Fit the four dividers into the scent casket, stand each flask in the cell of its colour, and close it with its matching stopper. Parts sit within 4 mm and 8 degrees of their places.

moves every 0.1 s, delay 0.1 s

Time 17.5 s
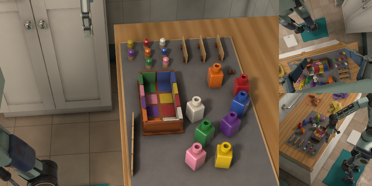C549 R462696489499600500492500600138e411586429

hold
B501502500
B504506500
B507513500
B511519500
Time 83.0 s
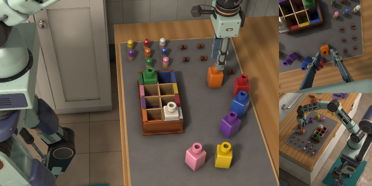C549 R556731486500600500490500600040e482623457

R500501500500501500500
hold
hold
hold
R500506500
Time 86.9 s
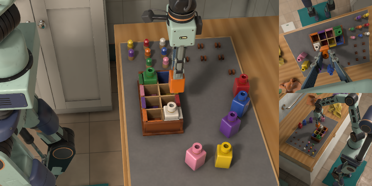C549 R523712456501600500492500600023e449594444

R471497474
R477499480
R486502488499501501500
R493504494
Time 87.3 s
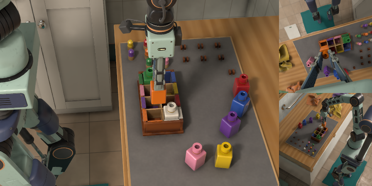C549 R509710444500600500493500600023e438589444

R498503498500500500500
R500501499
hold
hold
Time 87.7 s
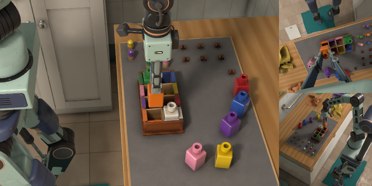C549 R508712443500600500493500600023e437589444

hold
R500509500e505504494
R500519500
R500526500500499500500
R500527501
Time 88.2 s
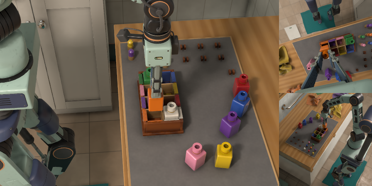C549 R508717443500600500493500600023e439591442

R500523500
R500516500
R499515500
R500517500
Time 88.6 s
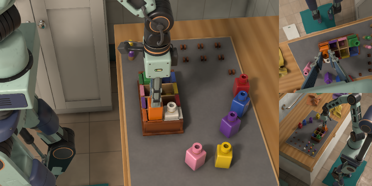C549 R508727444500600500492500600023e446594440

R500520500
R500521500
R500517500
R500510500
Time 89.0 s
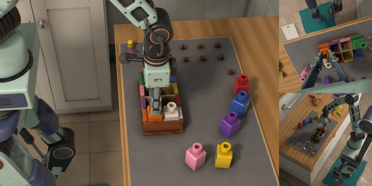C549 R508735443500600500492500600023e451597438

R500504500
hold
hold
R500505500500500500512
hold
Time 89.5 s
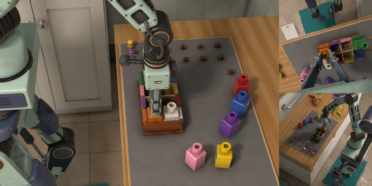C549 R508736443500600500492500600023e453598438

R500503501
hold
R500496500
R500485500500500500497
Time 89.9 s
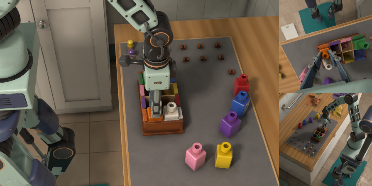C549 R508737443500600500492500600034e453599438

R504471500500496500500
R512459499500491500500
R523460497500489500507
R535470497500488500500
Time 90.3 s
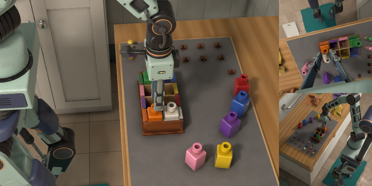C549 R510728443500600500488500599033e447595439

R545483496500487501500e522515488
R552495496500486500500e533524485
R554505495500487500500e538530487
R554511495499487500500e540535490
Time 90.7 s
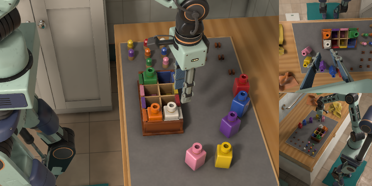C549 R529716441500600500467499594040e454600435

R552515495499486499500
R550518495500487499500
R543520496500488499500
R533522498500490499500
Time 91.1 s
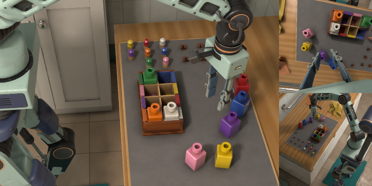C549 R552722439499600500449499586040e472617431

R521519498499493498500
R510514498499496498500
R503509500500498499500
hold
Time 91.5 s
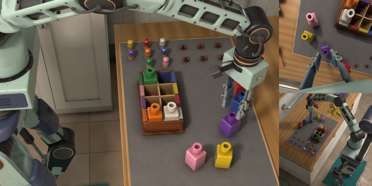C549 R562730438499600500439500579040e480628432

hold
hold
hold
hold
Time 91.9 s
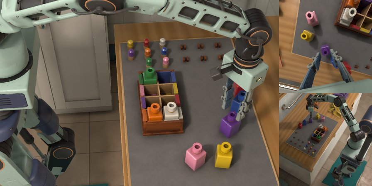C549 R562731438500600500439500579040e480629431

R501506500
R501512501500501500500
R501516501
R500515501500501500500
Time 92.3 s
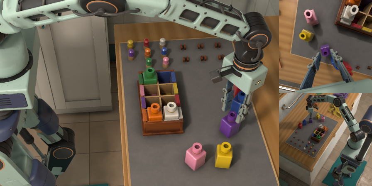C549 R562735438500600500439500579040e481630432

R500511500
R500506500500501500500
hold
hold
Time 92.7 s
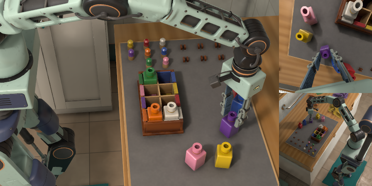C549 R562739438500600500440500580040e482632432

R500500500500500500476
hold
hold
hold
